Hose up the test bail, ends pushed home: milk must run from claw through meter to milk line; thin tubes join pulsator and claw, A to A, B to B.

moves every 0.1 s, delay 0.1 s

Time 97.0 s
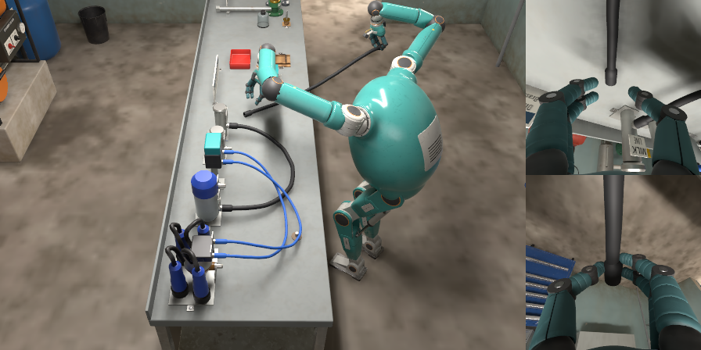C545 R653831812527595516448500586017t500482644i512515647m488517646e708791791 L492845718474595484552500415042t500530646i512471647m488471647e513785653

L499506501
hold
hold
hold
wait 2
L500503500
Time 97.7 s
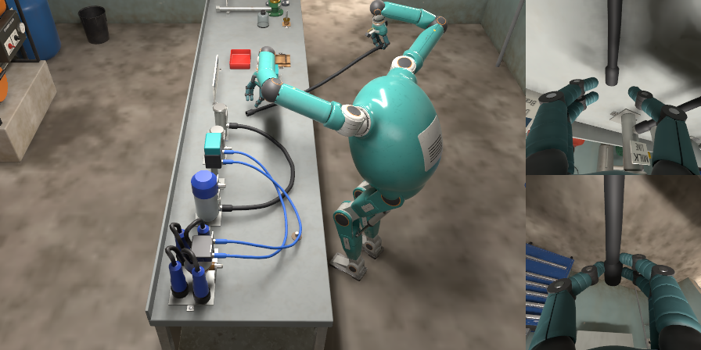C545 R654830813527595516447501585017t500482644i512515647m488517646e710792790 L491847718474595484552500415042t500530646i512471647m488471647e513787653

L499509500
L498516500
L498522501
L499523501
L499519500
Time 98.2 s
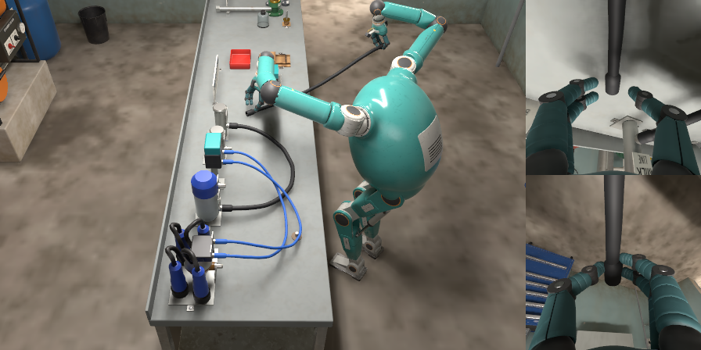C545 R654830813527595516447501585017t500482644i512515647m488517646e710792790 L491855718474595484552500415042t500530646i512471647m488471647e512790654

L500515499
L500510499
L499506499
L499503500
L500502500
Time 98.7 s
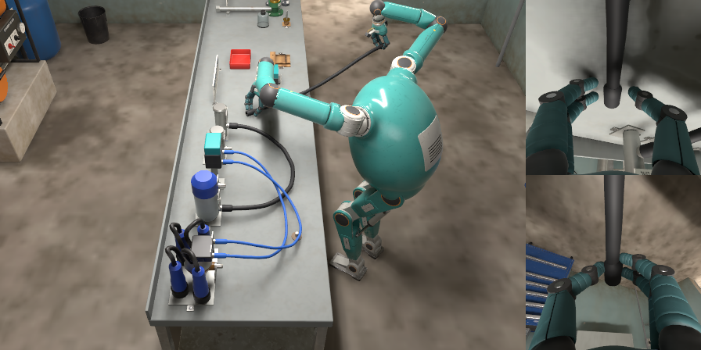C545 R654830813527595516447501585017t500482644i512515647m488517646e710792790 L490861718474595484552500415042t500530646i512471647m488471647e511794654

L500502500
Lt500494500i500505500m500506500
hold
Li500505500m500506500
Lt500494500i500505500m500506500
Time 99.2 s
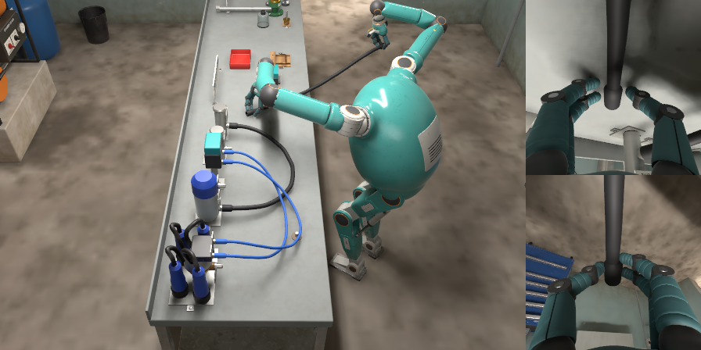C545 R654830813527595516447501585017t500482644i512515647m488517646e710792790 L490861718474595484552500415033t500525646i512474647m488475647e511794654

L500501499t500494500i500505500m500506500
Lt500494500i500505500m500506500
Lt500494500i500505500m500506500
Lt500500499i500505500m500501499
Li500505500
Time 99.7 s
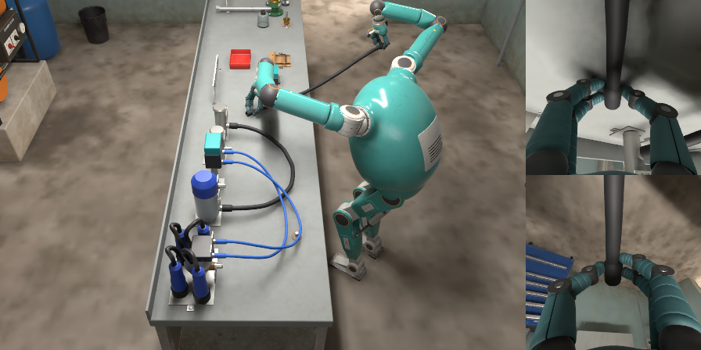C545 R654830813527595516447501585017t500482644i512515647m488517646e710792790 L490861718474595484552500415022t500519646i512480647m488480648e511794654

L499502500i500505500
Li500505500
hold
Lt500493498i500505498m500506498
Lt500479491i500515493m500516494
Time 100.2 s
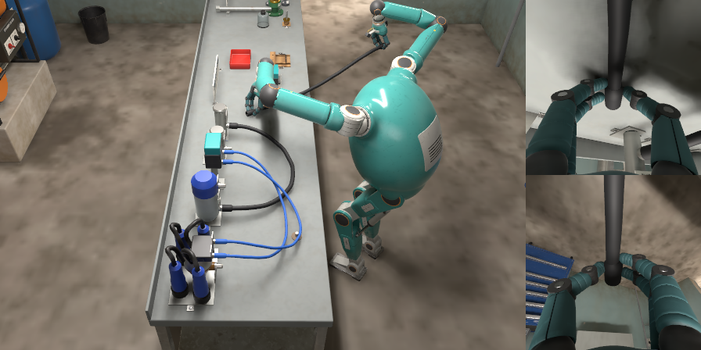C545 R654830813527595516447501585017t500482644i512515647m488517646e710792790 L490861718473595484552500415022t500522645i512484647m488480647e511794654

Lt500467483i500525488m500526489
Lt500465480i500527487m500528488
hold
Lm500527488
hold
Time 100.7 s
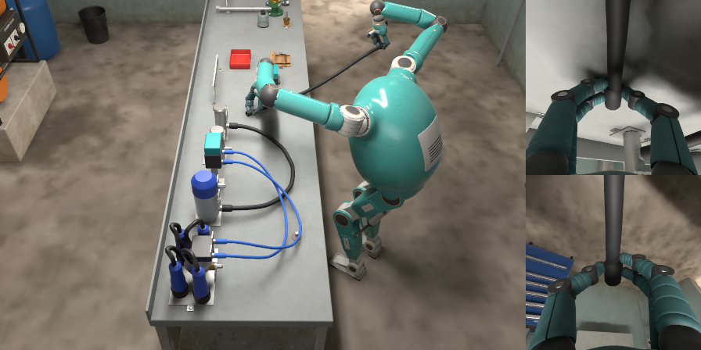C545 R654830813527595516447501585017t500482644i512515647m488517646e710792790 L490862718473595484552500415017t500518644i512485646m488482646e511794654

hold
R499500500 L500494498
R497499499500499501500 L500484496500501500500
R493497496500496501500 L499468492500502500500t500469483i500525488m500526489
R488495494500493500500 L499458487500503500500t500474487i500521490m500521491
R486494493500492500500 L498463484500503500500t500473487i500522490m500522491
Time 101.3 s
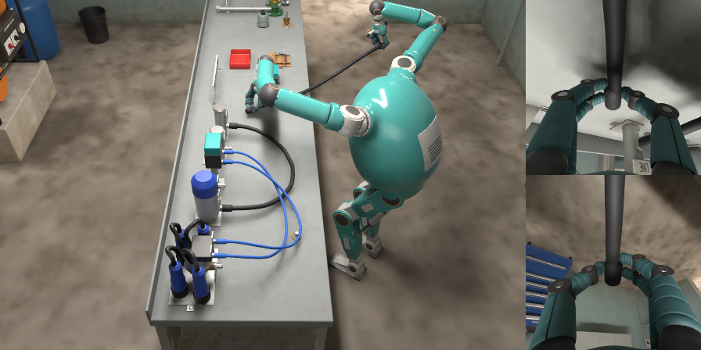C545 R652830812526595517445500584017t500482644i512515647m488517646e709792790 L490855716473595484551500414017t500518644i512485646m488482646e511791651

R485493493500491500500 L498473483500503499500t500470484i500525488m500525489
R484492493500491500500e489493504 L498478483500503499500t500467481i500527486m500528487
R486492494500492500500e490492503 L499480484500503500500e503490483
R489493495499494501500e491494503 L500486488500502500500e503492488
R492494496499496501500e494497502 L499491492500501500500
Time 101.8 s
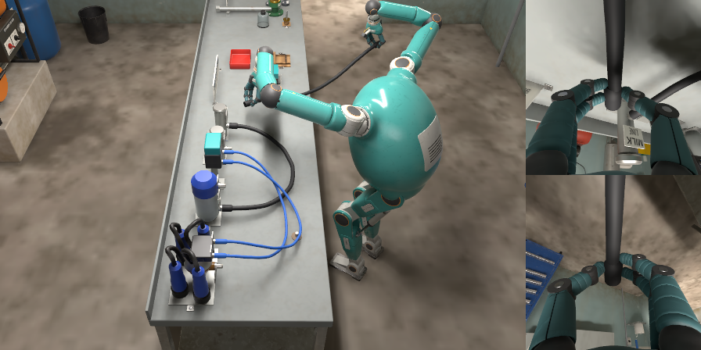C545 R645826809524595521433500574017t500482644i512515647m488517646e704789793 L489839707472595486546500411017t500518644i512485646m488482646e512785641

R494496498500497501500e496497500 L499495495
R495498498500497500500e497497500 L499494495500501499500
R497497498500498501500e500493496 L500493494
R497497498500498501500e501488493 L500494494500501500500
R495496497500497500500e499485492 L500495494500502500500
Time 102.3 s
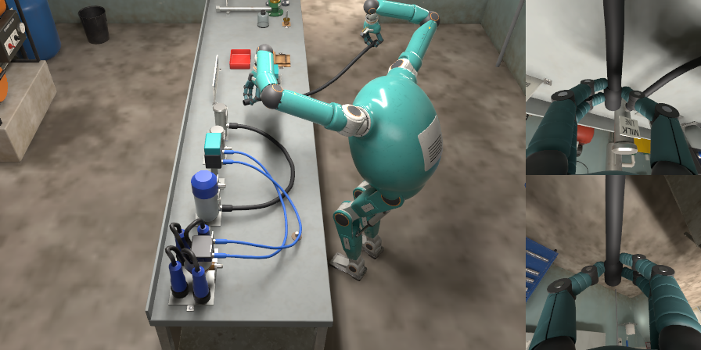C545 R642825808522595522429500570017t500482644i512515647m488517646e702787794 L488835704472595486544500410017t500518644i512485646m488482646e513783638

R492496496500496500500e496483492 L499494494
R491497496499496500500e495485493 L499494494
R493496497499496501500e496488494 L500493494500501499500
R494496498500497501500e497491495 L500494494
R492495497500496501500e495488494 L500491492500502500500
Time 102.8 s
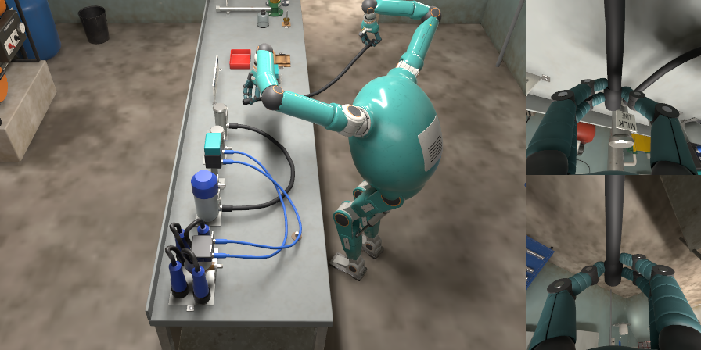C545 R638823806521595523424501565017t500482644i512515647m488517646e700779790 L488832700472595487542500409017t500518644i512485646m488482646e513783634

R483491492499491500500e489476487 L498483481500504500500
R473485487500485500500 L497473469501506500500
R467483484500482501500 L497471462501506499500
R467483484500481501500e479477488 L496472461500507499500
R467486485499481501500e478482490 L496476463499507499500
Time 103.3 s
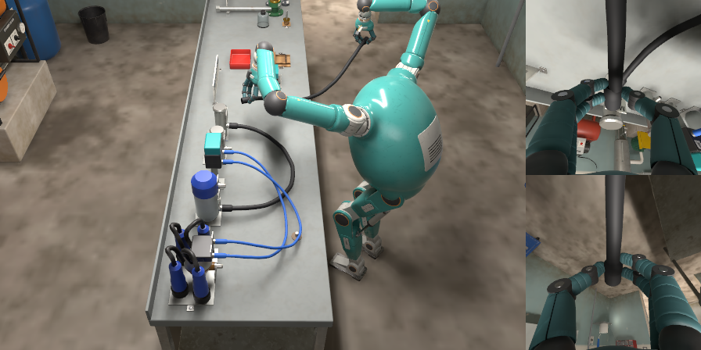C545 R627817802515595527413500549017t500482644i512515647m488517646e693765782 L487822688471595490534501406017t500518644i512485646m488482646e516781622

R467489485499481501500e478484491 L497479464500507500500
R468491485500482501500e479491496 L497484463500507500500
R468491485500482501500e478497502 L496487463500507499500
R468494486499482501500e477501506 L496492463499506499500
R469496487499482501500e478501505 L497494465500506500500
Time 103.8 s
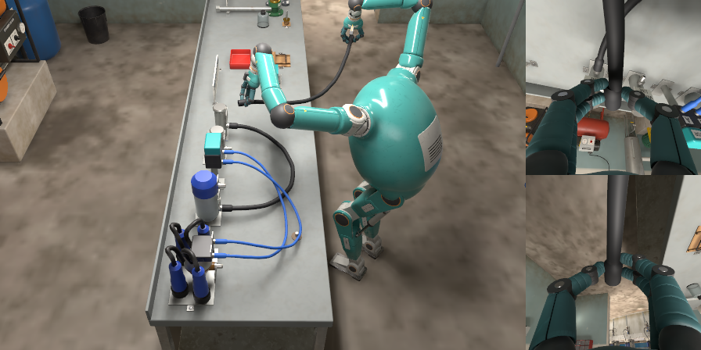C545 R609811794505595531401500516017t500482644i512515647m488517646e681758779 L484812668470595494521500402017t500518644i512485646m488482646e521782604

R474497489500485501500e481499502 L497497469500506500500
R479497490500488501500e485500501 L497498475500505499500
R486498493500492500500e489501502 L498498484
R493500497499495500500e493503503 L499499491499502500500
R497499499e497502502 L500499496
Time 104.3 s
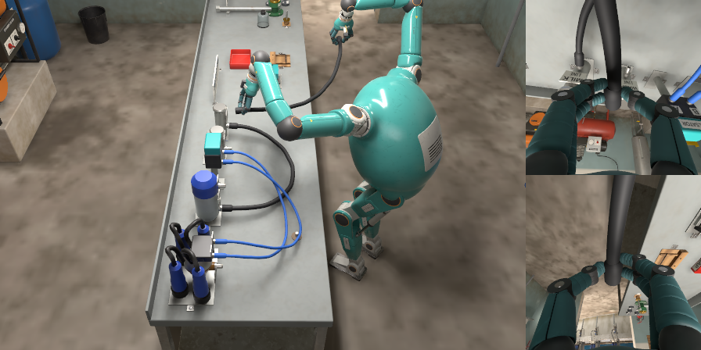C545 R596809788497595531400500491017t500482644i512515647m488517646e671758780 L482810653470595497512500401017t500518644i512485646m488482646e527786593

hold
hold
R500500501500499500500
hold
hold
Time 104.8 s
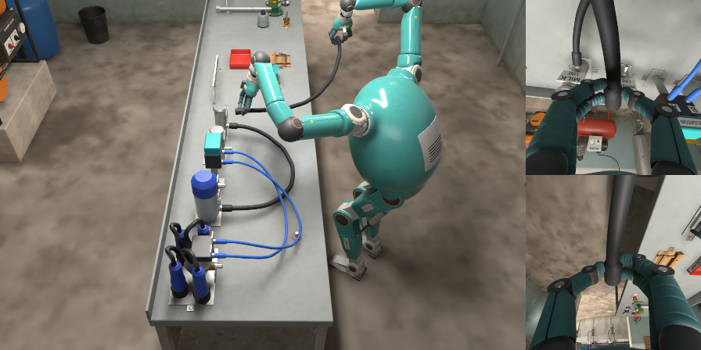C545 R595809788496595530401499488017t500482644i512515647m488517646e671759781 L482809652469595496511500401017t500518644i512485646m488482646e527786592

hold
hold
B500502502
B499505505
B498509508
B497512511
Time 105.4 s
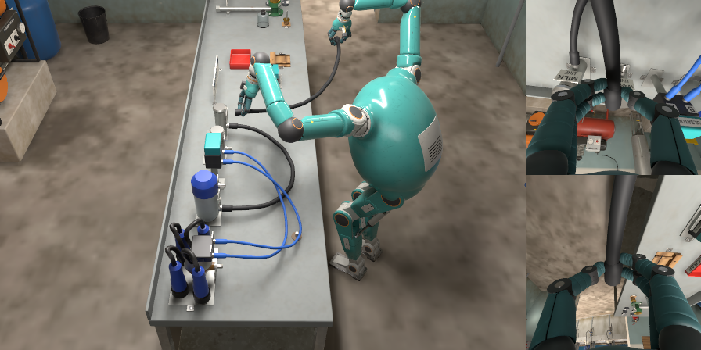C545 R593809787495595530401499487017t500482644i512515647m488517646e670759781 L482809649469595496512499401017t500518644i512485646m488482646e527786591

B496515513
R500500499 B496518516
B495521519
B494523521
B493526523
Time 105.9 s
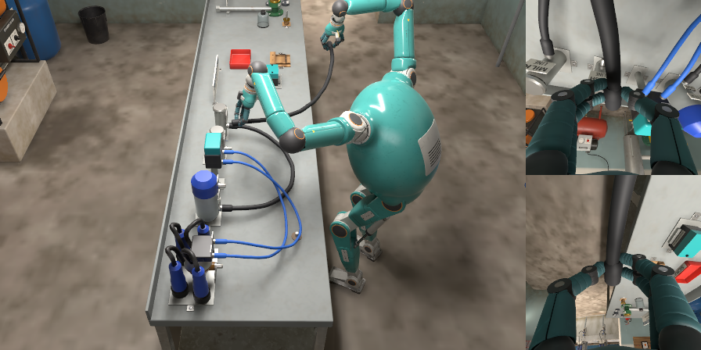C545 R582809775494595530402499481017t500482644i512515647m488517646e660759774 L479810631470595494518499402017t500518644i512485646m488482646e528786577

B493528526
B493530528
B492532530
B491534531
B491535532
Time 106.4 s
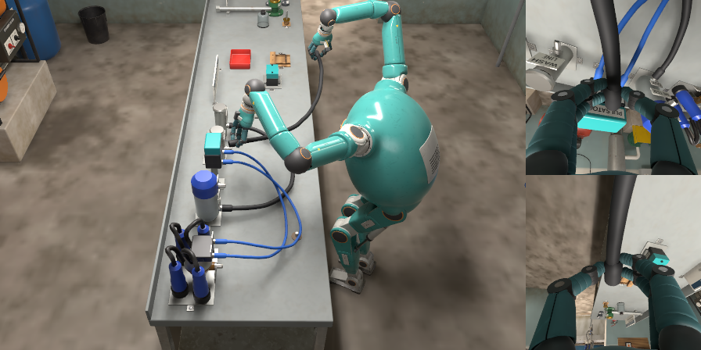C545 R565809753491595529404499471017t500482644i512515647m488517646e643759761 L478810599470595491528499404017t500518644i512485646m488482646e532786551

R501499500500500500500 B491537533
B490537534
B490538535
B490539535
B490539536
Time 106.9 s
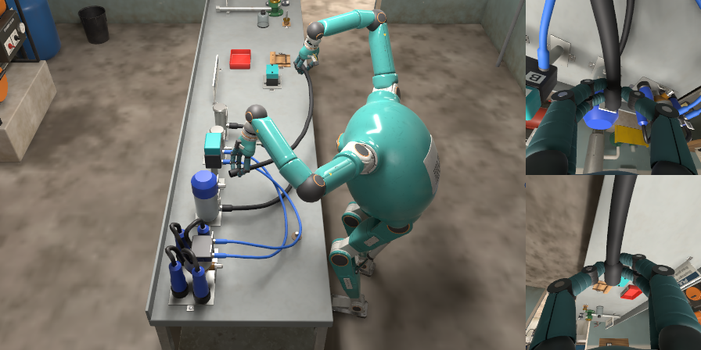C545 R547809723487595528409499459017t500482644i512515647m488517646e624759741 L481809559472595487540500408017t500518644i512485646m488482646e540786519

B490538535
B490538535
B490538535
B490537534
B491536532
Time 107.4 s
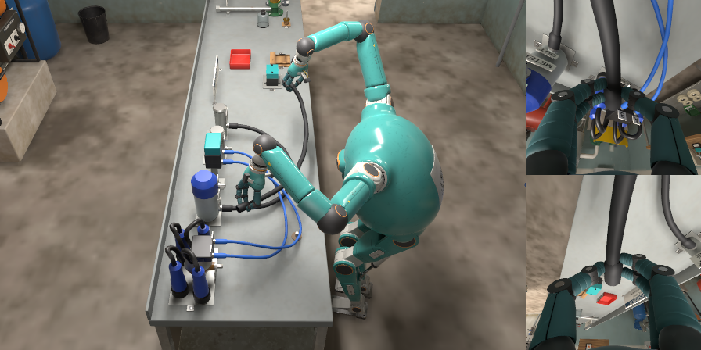C545 R533809690483595526415500447017t500482644i512515647m488517646e607759718 L489810519474595484552500415017t500518644i512485646m488482646e553786487

B491534531
R500500500 B492532530
B492531528
B493529526
B493527524
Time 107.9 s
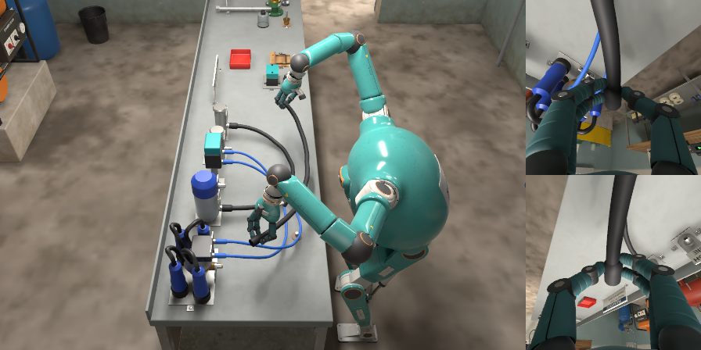C545 R525809661480595524421499438017t500482644i512515647m488517646e594759696 L500810486476595481561500421017t500518644i512485646m488482646e568786460

B494524522
B495521519
B496518517
B496515514
B497512511
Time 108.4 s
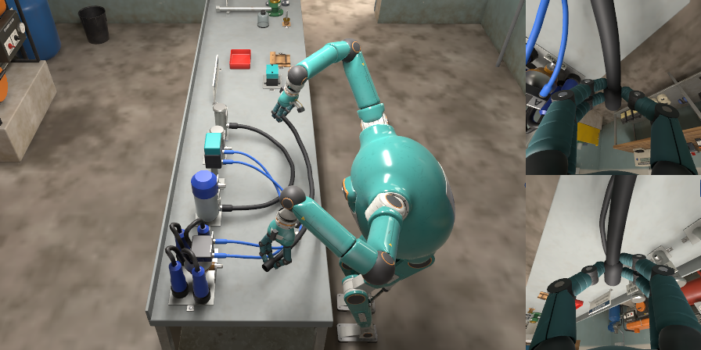C545 R521809641479595522426500432017t500482644i512515647m488517646e587759680 L510810464477595479567500426017t500518644i512485646m488482646e580786443

B498509508
B499507506
hold
hold
hold
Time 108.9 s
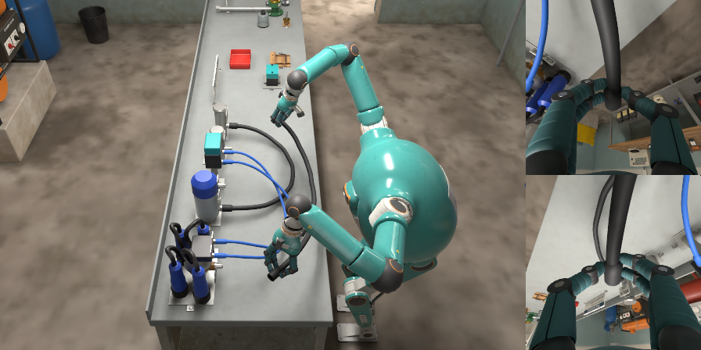C545 R520809634478595522428500431017t500482644i512515647m488517646e585759675 L513810458478595479569500428017t500518644i512485646m488482646e585786438

hold
hold
hold
hold
hold
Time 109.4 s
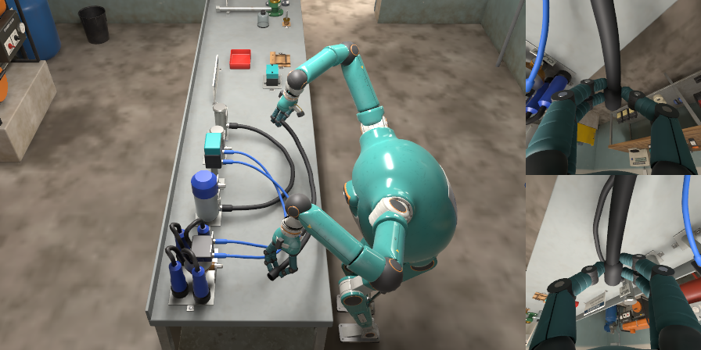C545 R520809635478595522428499431017t500482644i512515647m488517646e585759675 L513810458478595478569500428017t500518644i512485646m488482646e585786438

L499500507500502500500
L498500515500504500500
L497499528500508500500
L495499539501512500500
L494499544501513500500
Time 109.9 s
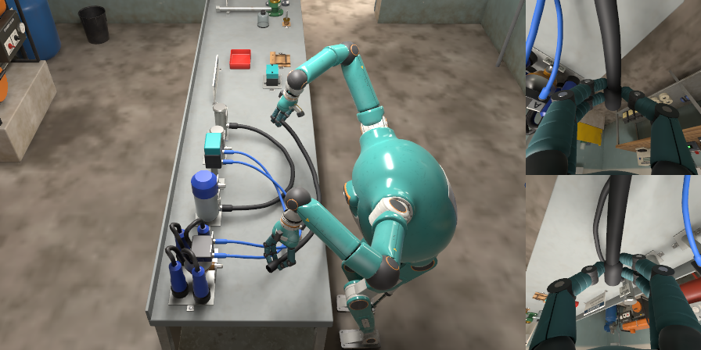C545 R520809635478595522428499431017t500482644i512515647m488517646e585759675 L512809467476595480562500422017t500518644i512485646m488482646e582785439

L495499545501513499500
L495499545500513500500
L495499544500513500500e481490513
L495499537501511500500e484490513
L496499529501509499500
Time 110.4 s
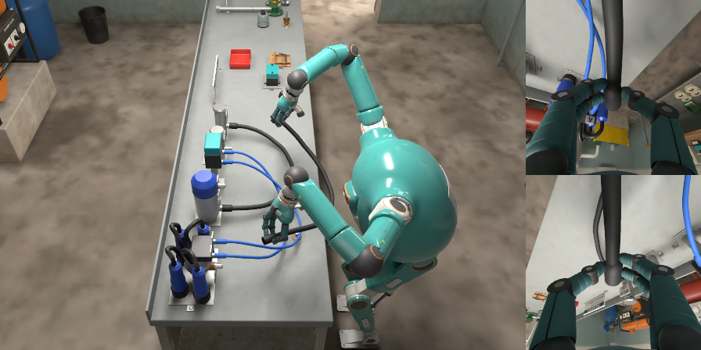C545 R520809635478595522428500430017t500482644i512515647m488517646e585759675 L509809491472595486542499409017t500518644i512485646m488482646e572781445

L498500519501506499500
L499500511501503500500
L499500505
L500499502
hold
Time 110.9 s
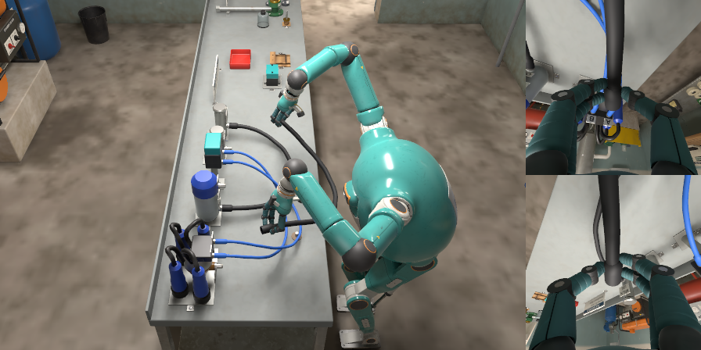C545 R520809635478595522428499430017t500482644i512515647m488517646e585759675 L508809499471595489535500406017t500518644i512485646m488482646e567778449

hold
R504498506500502499500 L501500501500499499500
R509495513500504499500 L501500504500497499500
R516490525500507499500 L502500508500495500500
R523486537501509499500 L503500511500493500500
R526485542501510498500 L504499513500492500500
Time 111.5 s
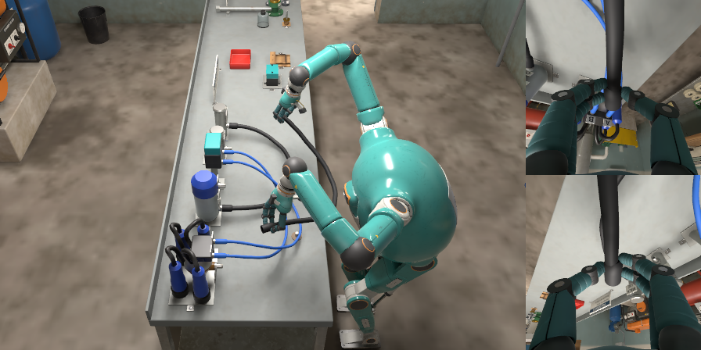C545 R524807640480595523424500434017t500482644i512515647m488517646e588761679 L509809500472595488539500408017t500518644i512485646m488482646e566778450

R527487543501511498500 L504499513500491500500
R527491543501511498500 L503500512500491500500
R526494541501511499500 L503500512500492499500
R520498533500509500500e514518518 L503500510500494499500
R515501524500507500500e517509511 L502500506500496500500
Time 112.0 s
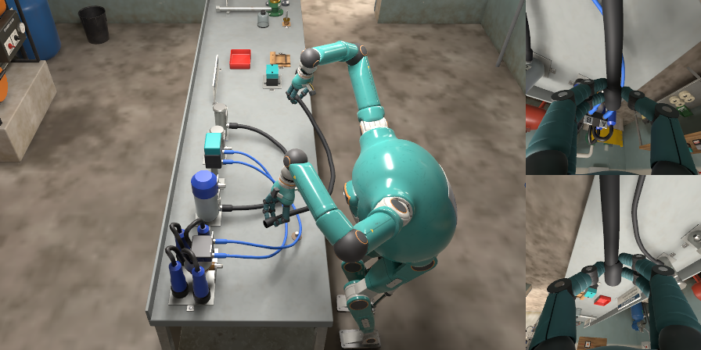C545 R539801663487595528414502450017t500482644i512515647m488517646e598773694 L511809507474595484552500415017t500518644i512485646m488482646e561775455

R512502518500505500500e517504507 L501500504501497500500
R511502517500505500500e517504506 L501500504501497499500
R511503516500505501500e517505506 L502500505500497499500
R509508513499503502500e513511508 L502500505500497500500
R505511508498502503500e512512508 L501499505500497500500
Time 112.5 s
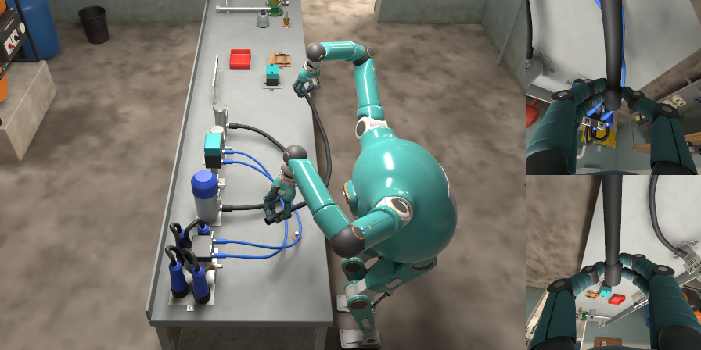C545 R546802674488595529409501459017t500482644i512515647m488517646e607777699 L512809510475595482558500419017t500518644i512485646m488482646e560774457

R504513506498502503500e516507504 L501500504500497500500
R504513506498502503500 L501500503500497500500
R505514506498501503500 L501499504500498500500
R505514506498501504500e534489490 L501499504501497500500
R503519504497501505500e534491489 L502500505501496499500
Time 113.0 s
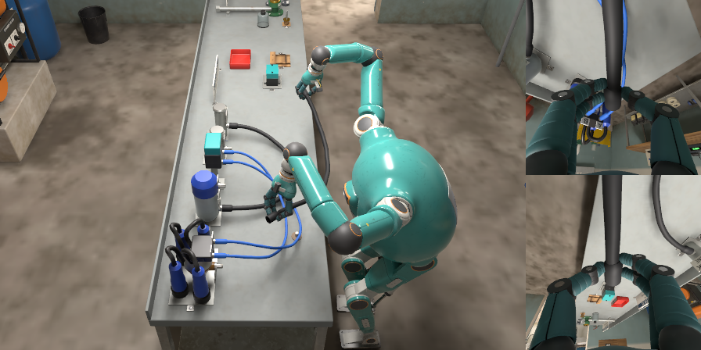C545 R548809677483595526408495462017t500482644i512515647m488517646e618779699 L512809512476595480562500422017t500518644i512485646m488482646e558773459

R502525501496501507500e532497491 L502500506500496499500
R501523500497500507500e524503495 L501500506500497500500
R500515500498500505500e514506499 L501499504500498500500
R500507500e505504501 L501500502
L500500501501499500500
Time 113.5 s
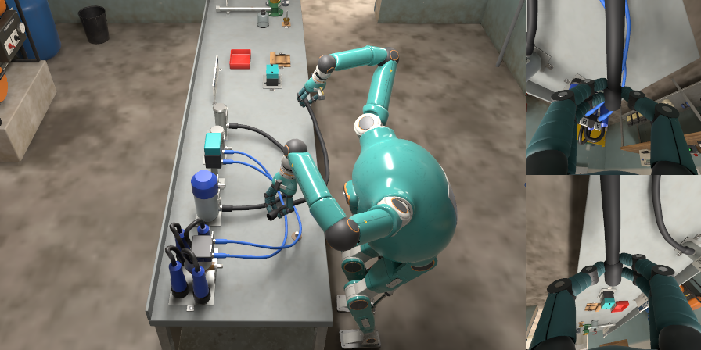C545 R549820678474594523409483463017t500482644i512515647m488517646e632778695 L513809515477595479567500426017t500518644i512485646m488482646e557772461

hold
hold
R497500493499498500500 L500499493
R493500485499495501500 L500499485500501499500
R486500472499491501500 L500500472500502499500
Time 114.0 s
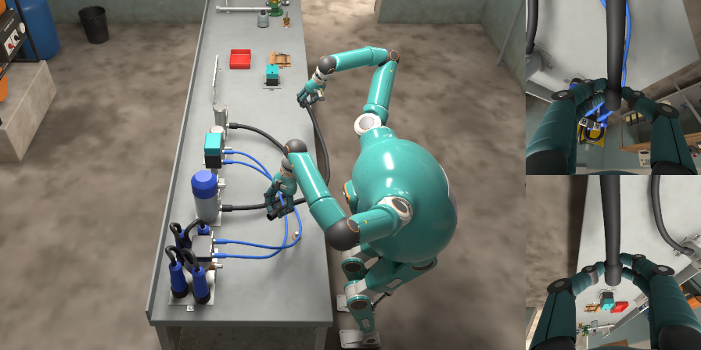C545 R548821677473594522409482462017t500482644i512515647m488517646e631778696 L513809514477595479567500426017t500518644i512485646m488482646e557772461

R481499461499488501500 L500500461500503500500
R478500455499486501500 L499500456500503500500
R478500455499486501500 L499500457500503499500
R478499457499486500500e415537508 L498500459500503499500e525510480
R479499458499487500500 L498502461500504500500e525509483
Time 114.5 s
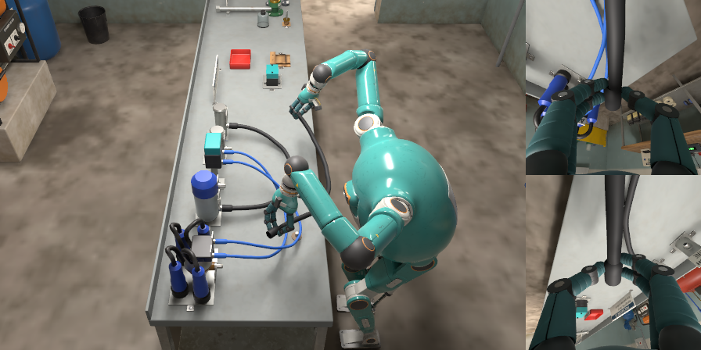C545 R538821657467593514420480443017t500482644i512515647m488517646e605786703 L513809494476595480563500423017t500518644i512485646m488482646e567778449

R479498455499487500500e425522483 L499503462500504500500
R479499453499487499500e440507477 L499505462500505500500
R479498453499487498500e452493472 L498506464501505500500
R480498454500488498500e461487472 L498507466501506500500
R480498455500488498500e465487470 L498510467501506500500
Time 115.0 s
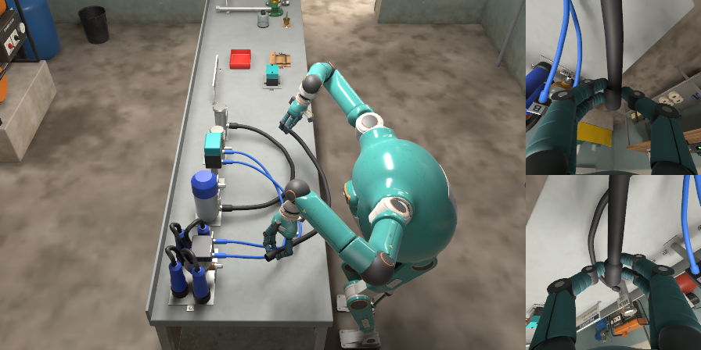C545 R526820633466594505436481425017t500482644i512515647m488517646e568794695 L511811473475595483557500418017t500518644i512485646m488482646e580784440

R479498454500487498500e469485468 L497513469501507501500
R478497454500487498500e470487465 L495518471503507502500
R478496455501488497500e469493463 L493524474506508503500
R479496456502488497500e473490461 L491533480509509504500
R479495459503488497500e478488460 L489539487512509505500
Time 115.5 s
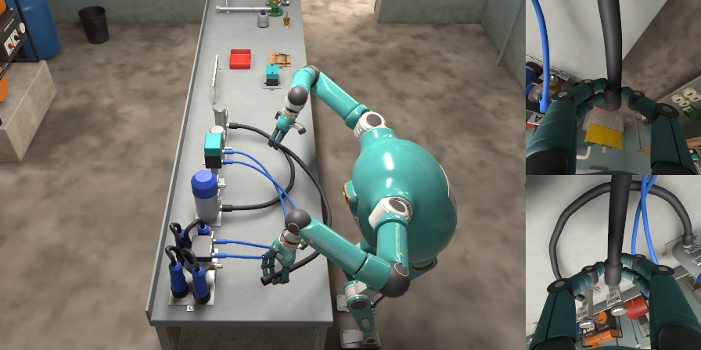C545 R514819608470595500454485413017t500482644i512515647m488517646e549788677 L508820457470595491545506411017t500518644i512485646m488482646e591790435

R481496464503489497500e481492462 L489539495514509505500
R483497468503490497500e486492466 L488534502515509506500
R485497471502492497500e491488469 L488527507515508506500
R486499473502493497500e492491470 L488523511515508505500
R487498474502492498500 L487518514516508504500
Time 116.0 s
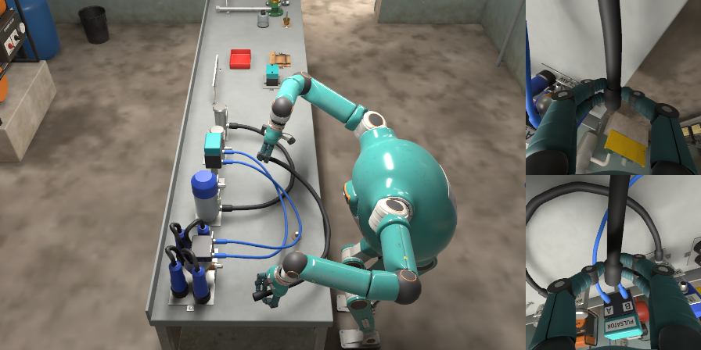C545 R504817589476597501471493405017t500482644i512515647m488517646e539782657 L502839456462590520528532410017t500518644i512485646m488482646e598794433

R487501475503492498500 L487517517516508504500
R487500475502493498500 L487513519516507504500
R487502474502493498500 L488513520516507503500
R486503473501492499500 L487512523516508502500
R485504473500491499500 L487511524516507502500
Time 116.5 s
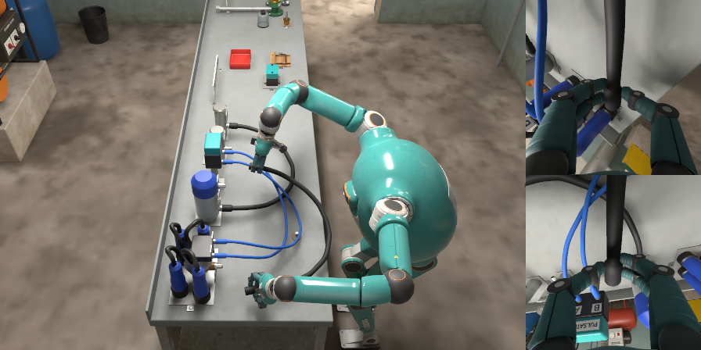C545 R496817575480598502484499401017t500482644i512515647m488517646e535781640 L495848466461577551513559420017t500518644i512485646m488482646e592794434

R488503479500493499500 L490507520512505502500
R493502487500496500500 L495503513508503501500
R496501491499497500500 L497501509506502500500
R496501492499497500500 L497502509505502500500
R495502492 L496502509505502500500
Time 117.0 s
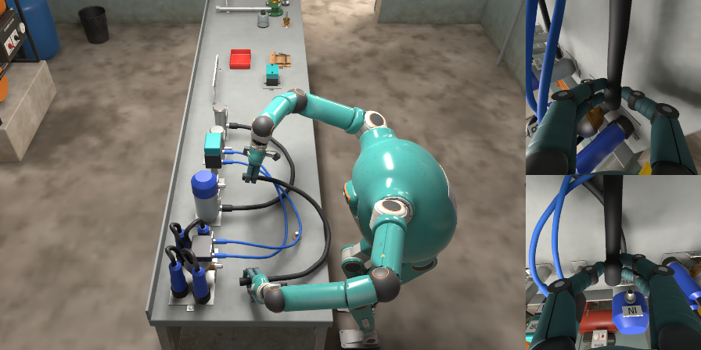C545 R491819565481598501495500400017t500482644i512515647m488517646e533783629 L490851475464564568505574433017t500518644i512485646m488482646e583795435

R495502491500498499500 L496502509505503500500e493507500
R494502491500497499500 L497502510505503500500e495513498
R494502491500497499500 L498502510505502500500e496516497
R493502491500498499500 L497500511506502500500e496515498
R493503491500498500500 L496500511506502500500e496517498
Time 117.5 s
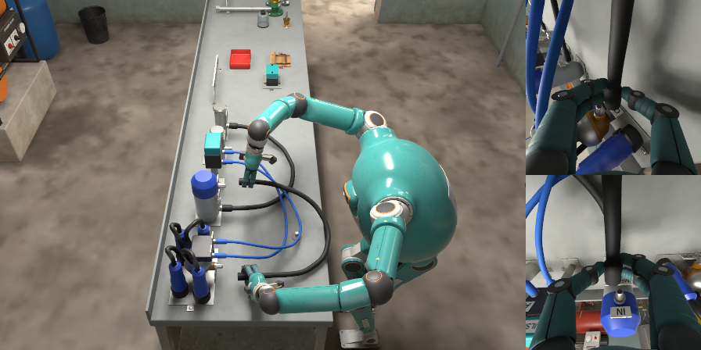C545 R488820560482598499501500400017t500482644i512515647m488517646e533784624 L489852480467557575502580440017t500518644i512485646m488482646e580799435

R493503492500498500500 L497500510505502500500e494514499
R494502493500498499500 L498500508504501499500e495509500
R497501496 L498498505503501500500e497506500
R499501498 Le498504500
hold
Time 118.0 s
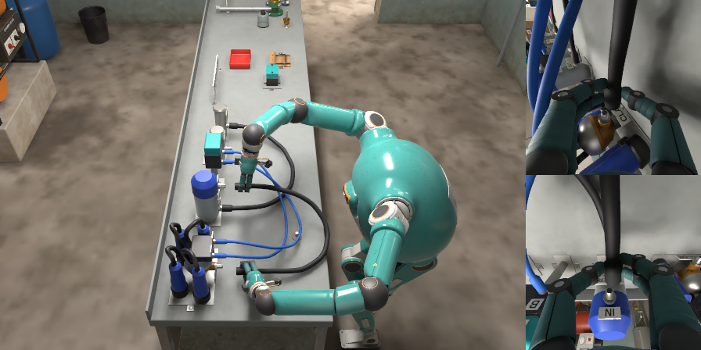C545 R484821556483598499504500400017t500482644i512515647m488517646e533785618 L487852485470551581500584446017t500518644i512485646m488482646e578806435

hold
hold
hold
hold
hold
R497500502500500500500 L497498503
